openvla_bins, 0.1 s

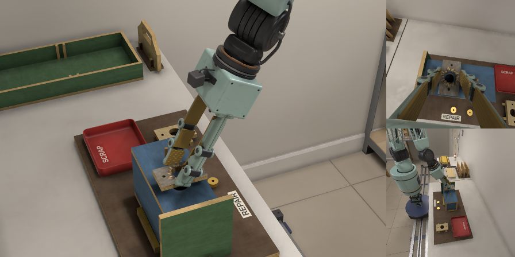R -26 76 1311, -43 80 41, -37 -57 73, 54. Camera 1094, 0 -78 -62

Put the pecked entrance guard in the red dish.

129 126 127 128 128 128 64
